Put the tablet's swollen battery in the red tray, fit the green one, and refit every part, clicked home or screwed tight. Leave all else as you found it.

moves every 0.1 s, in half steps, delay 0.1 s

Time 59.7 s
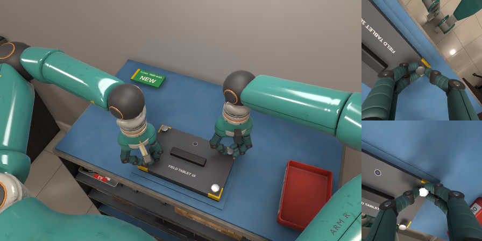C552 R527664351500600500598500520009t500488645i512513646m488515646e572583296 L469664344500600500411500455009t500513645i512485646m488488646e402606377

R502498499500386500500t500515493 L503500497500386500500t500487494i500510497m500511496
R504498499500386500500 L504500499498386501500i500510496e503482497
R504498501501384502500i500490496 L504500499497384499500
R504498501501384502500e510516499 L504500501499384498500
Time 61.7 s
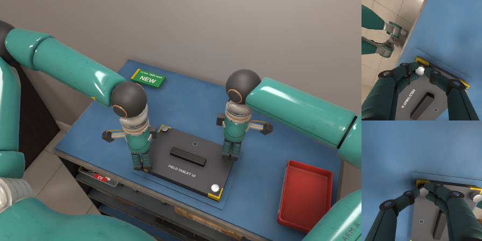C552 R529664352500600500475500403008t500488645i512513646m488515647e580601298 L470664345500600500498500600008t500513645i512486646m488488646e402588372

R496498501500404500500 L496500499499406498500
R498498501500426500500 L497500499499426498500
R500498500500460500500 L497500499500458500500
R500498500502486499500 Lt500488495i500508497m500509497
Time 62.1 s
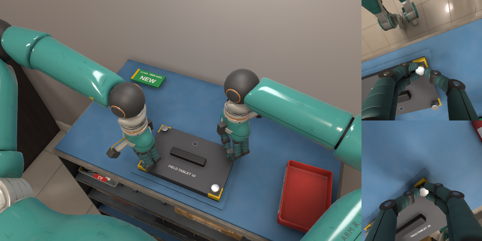C552 R528664352500600499549499413008t500488645i512513646m488515647e580603299 L469664345500600500430500571008t500513645i512486646m488488646e401586371

Lt500491496i500506498m500507497
Lt500489495i500508497m500508497
Rt500511495i500492497m500490496 L499500498t500491496i500506498m500507497
Rt500504499i500497499m500497499 Lt500497499i500502499m500503499
R500498500500506500500t500499500i500501500m500501500 L499500498500506500500t500501500i500499500m500499500
R501498502500530500500t500498500i500502500m500502500 L500500500500530500500t500502500i500498500m500498500e499496498
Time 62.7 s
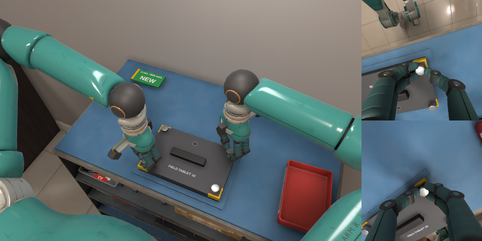C552 R528664352501600500551500414009t500488645i512513646m488515647e580603299 L469664345500600500428500570009t500513645i512486646m488488646e401586371

R503498501500558500500t500497500i500503500m500503500e496486499 L500500500500558500500t500503500i500497500m500497500
R502500499500584500500t500496500i500504500m500503500 L502500499501584502500t500504500i500496500m500496500
R502500499500604500500t500494500i500506500m500504499 L503500501501604502500m500496500
R502500499498614501500t500494500i500504500m500503499e496486499 L503500501500614500500i500499500
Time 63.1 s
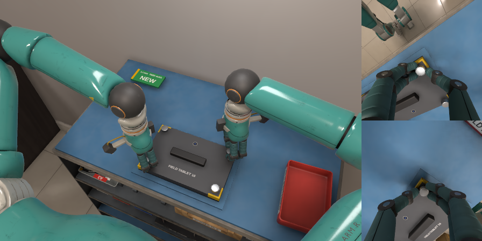C552 R528663352500600500513500401016t500485646i512516646m488519647e580601298 L469664344500600500462500592016t500517645i512483646m488485646e402587371

R502502499498616501500t500496500i500502500m500501500 L503500501500616500500t500502500m500497500
R501500497499614498500m500499500 L502500499503616501500t500502500i500500501e504510505
R501500497499614498500 L504500499503614501500
R501500497500616500500e497486497 L504498499500614500500i500499500m500499500
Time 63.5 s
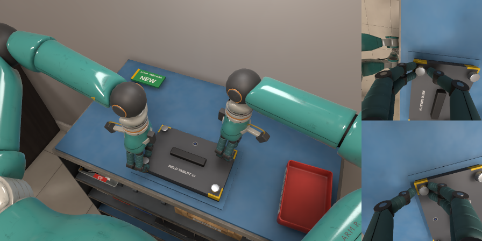C552 R529663352500600500432500426024t500479646i512520646m488521647e579599298 L470664345500600500546500589021t500519645i512481646m488481646e402591373

R501500497500614500500 L501500497500614500500t500501500i500499500
R499500498499614498500e497484497 L499500498502614499500e501514504
R499500496499614498500 L501500497503616501500
R499500496500614500500e496482495 L501500496501614502500
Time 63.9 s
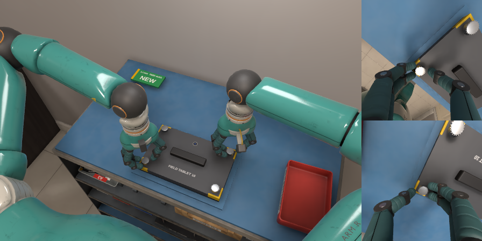C552 R529663351500600500400500505024t500479646i512520646m488520647e579596297 L470664344500600500598500522023t500521645i512480646m488480646e402594374

R499502498500614500500 L499502496501614502500
R499500498500614500500 L497500499500614500500e499512503
R497500499500614500500 L497500499500614500500
R497498499499616498500e491480499 L497500499500614500500
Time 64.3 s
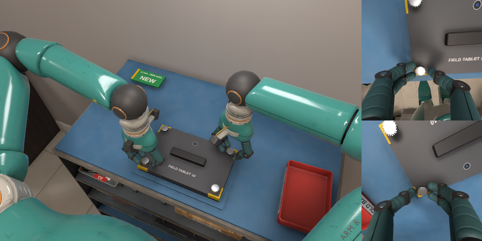C552 R529664351500600500440500580024t500479646i512520646m488520647e578593296 L470664343500600500579500439023t500521645i512480647m488480646e403598375

R496500499499616498500 L497500499501614502500
R496500501500614500500e489480499 L497500499503616501500e499508504
R498500501500614500500 L498500501502616499500
R498500501499616498500 L498500501500614500500
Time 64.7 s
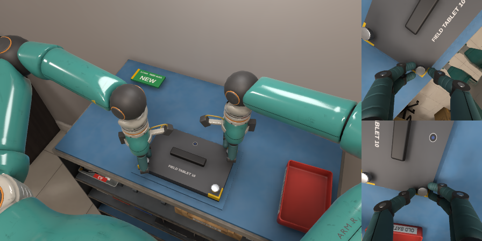C552 R528663350500600500523500597024t500479646i512520646m488520647e576589296 L470664343500600500504500400023t500521645i512480647m488480646e403601376

R496500501499614498500e488480502 L496502501501614502500e499514503
R497500503500614500500 L497500503501614502500
R499500503500616500500t500504500i500496500m500496500e487480500 L499500503501616502500t500497500i500504500m500504500
R501502502499614498500t500505500i500495500m500495500 L499500503501614502500t500496500i500505500m500505500
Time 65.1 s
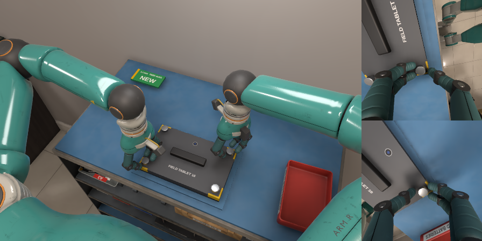C552 R527663351500600500589500545024t500479646i512520646m488520647e573585296 L469664344500600500426500433023t500521645i512480647m488480646e402604377

R501500502499612498500t500505500m500495500 L499500503500612500500i500505500e498510501
R499500503500596500500t500505500i500495500m500495500e487480498 L499500503500596500500t500496500i500505500m500505500
R501500502499574498500t500505500i500495500m500499500 L501500502501574502500t500496500i500502500m500505500
R501500502499540498500t500505500i500495500 L501500502500542500500t500496501i500500499m500499500
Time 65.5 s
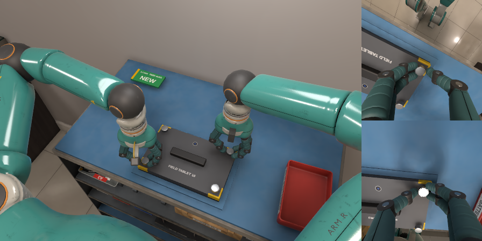C552 R528663351500600500594500466014t500485646i512515646m488516647e571581296 L469664344500600500400500508015t500517645i512484647m488485647e401607378

R500502500500508500500t500501500i500499500m500497499 L498502501500508500500t500496501m500499500
R499500498500472500500t500506497i500496498m500492497 L499500498500472500500t500498499i500505499m500503499
R499500498500442500500t500512494i500491496m500487496 L501500497500442500500t500493496i500511497m500510497
R499500498501414502500t500516492i500488495m500486495e510512499 L501500497500414500500t500491495i500512497m500512496
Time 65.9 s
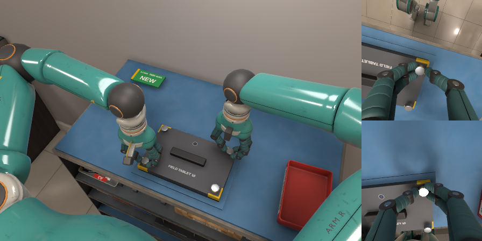C552 R528663351500600500591500458011t500486646i512514647m488515647e570580296 L469664344500600500401500517012t500514646i512484646m488485647e402607378

R499500498501394502500t500513494i500491496m500489496 L499500498500394500500t500490495i500509497m500509497
R501498497501388502500t500510496i500493498m500491497 L499500496499388498500t500489495m500508497e499486496
R501498497501386502500 L501500497499386498500i500509497m500509497
R501500497501384502500t500511495e512518498 L501498497499384498500t500487494i500510496m500510496e501482496
